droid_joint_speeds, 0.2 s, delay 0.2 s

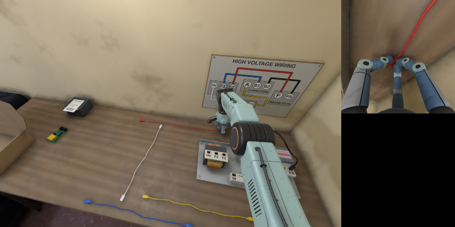R joints 2 74 31 -11 69 10, 685 -65 15, -1 -17 -98, 99 -14 1, 6, tips 0 -22 146, 5 1 146, -6 2 147. Torso joints 289. Base. Head 3 44. Camera 53 214 744, 72 4 -70, 5 -100 0

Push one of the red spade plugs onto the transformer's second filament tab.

[0.00, -0.12, 0.08, 0.00, 0.05, -0.01, 0.67, 0.000, -0.024, 0.027, 0.015, 0.008, 0.048, -0.013, 0.005, 0.046, 0.000, 0.000, 0.000, 0.00, 0.00, 0.00]
